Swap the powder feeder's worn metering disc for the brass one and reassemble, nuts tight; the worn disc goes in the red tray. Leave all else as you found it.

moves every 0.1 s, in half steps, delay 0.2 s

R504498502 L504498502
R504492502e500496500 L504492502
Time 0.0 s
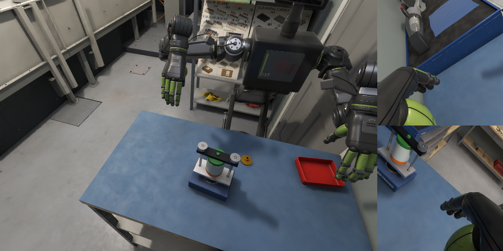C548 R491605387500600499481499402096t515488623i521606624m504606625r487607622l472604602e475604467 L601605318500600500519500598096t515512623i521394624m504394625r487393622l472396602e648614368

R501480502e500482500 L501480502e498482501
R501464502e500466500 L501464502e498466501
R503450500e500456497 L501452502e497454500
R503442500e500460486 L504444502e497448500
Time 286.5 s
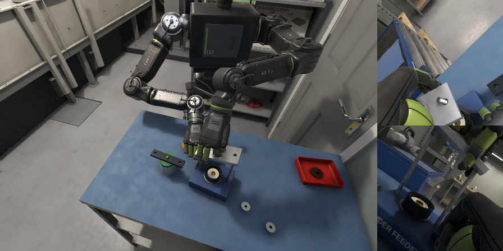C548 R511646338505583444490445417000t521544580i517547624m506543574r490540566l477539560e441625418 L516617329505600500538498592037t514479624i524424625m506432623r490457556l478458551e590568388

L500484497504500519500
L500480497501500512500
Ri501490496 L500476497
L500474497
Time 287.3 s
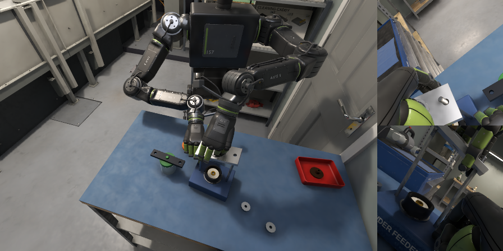C548 R511646338505583444490444417000t521544580i517548625m506543574r490540566l477539560e441625418 L515617329493600505538498592036t513479624i522423625m506433622r490458555l478458550e595571388

Ri501492497
Ri501491496 Lt507455481i498527493m499515495
hold
Ri501492497 L499462498497502507500
L499460498499502508500t506457482i498526493m500514495
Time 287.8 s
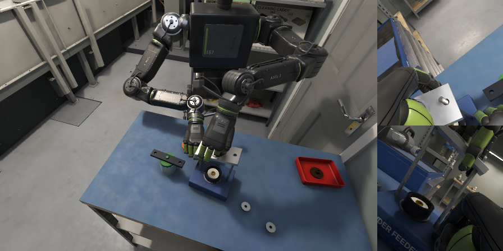C548 R511646338505583444490445417000t521544580i517547624m506543574r490540566l477539560e441625418 L515617329494600505538497593037t513479624i523423625m506433622r490458555l478458550e595571388

Ri501491496 L500458500t506458483
L500456500497500510500
L500454500498500511500
R496540505 L500452500
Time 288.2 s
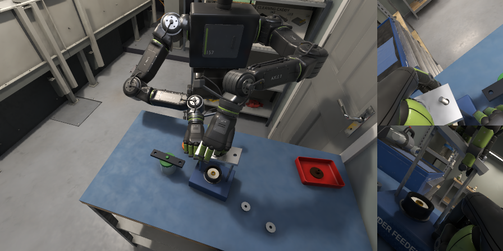C548 R511646338505583444490445417000t521544580i517547624m506543574r490540566l477539560e441625418 L515617330493600506538497592037t513479624i522422626m506432623r490458555l478458550e596571388

L500452500t507457482m500515494
Ri501492497
hold
Ri501491497
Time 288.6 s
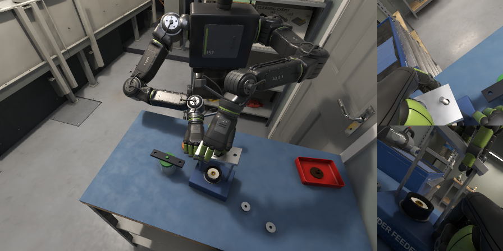C548 R511646338505583444490444417000t521544580i517548624m506543574r490540566l477539560e441625418 L515617330491599507538497593038t513479624i522422626m506432623r490458555l478458550e596571388

hold
Ri501492497 Lt507456481i499528493m499516494
Ri501491497
hold
Ri500493497
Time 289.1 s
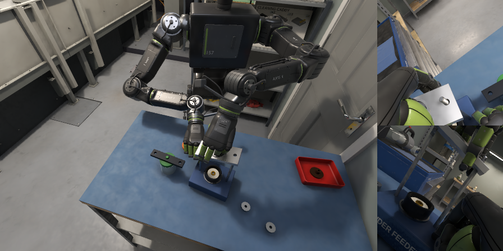C548 R511646338505583444490445417000t521544580i517547624m506543574r490540566l477539560e441625418 L515617330491599507538497593038t513479624i523421626m506432623r490458555l478458550e597571388

L499456498495502503500
L499460498493502497500t507457482m500515494
L498466497491502494500
L496472498490502493500
L496478498491500491500
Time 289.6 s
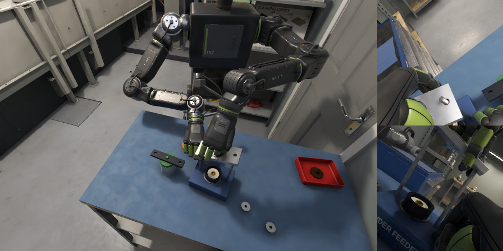C548 R511646338505583444490445417000t521544580i517548625m506543574r490540566l477539560e441625418 L515617330493600506538497592038t513479624i523421626m506432623r490458555l478458550e596571388

L495484496491500491500t506458483i498526493
L495490496492502489500e482480503
Ri501490496 L495494496491502487500t506457483i498525494e482482503
L495496496493500490500t506456481i498526493m499515494
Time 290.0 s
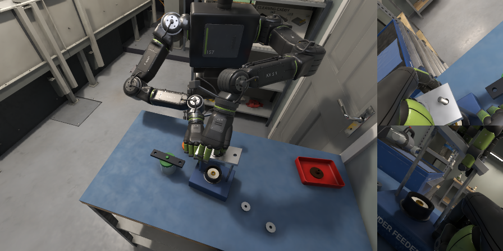C548 R512646338504583444490444417000t521544580i517549625m506543574r490540566l477539560e441625418 L516617329501600501538499593037t514479624i524424625m506433623r490457556l478458551e592570388

Ri501489496
hold
R496540501i502488496 Lt506454481
L499500498500500500500t507452478i497525493m500515494
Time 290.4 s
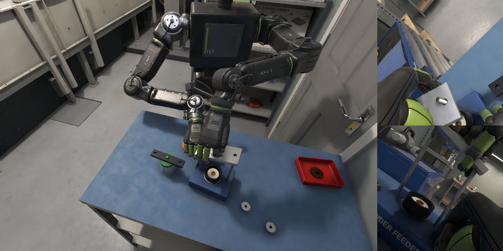C548 R512646338504583444490444417000t521544580i517549625m506543574r490540566l477539560e441625418 L516618329507600497538500593035t514479623i524426624m506434622r490457556l478458551e590568388

Ri501490496
hold
Ri501491497
hold
Lt503472492i499514498m499509497
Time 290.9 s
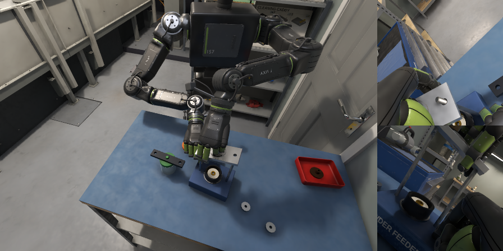C548 R511646338504583444490444417000t521544580i517548624m506543574r490540566l477539560e442625418 L516618329507600497538501593034t514479623i523426624m506434622r490457556l478458551e590568388

Ri501490496 Lt500497500i500502500m500501500
Ri502489496 Lt500502500i500498500m500498500
Lt500503500i500497500m500496500
Ri502489495 Lt501507500i500491501m500489501r500501502l500501501
Ri501490496 Lt501506500i500489501m500485502l500501503
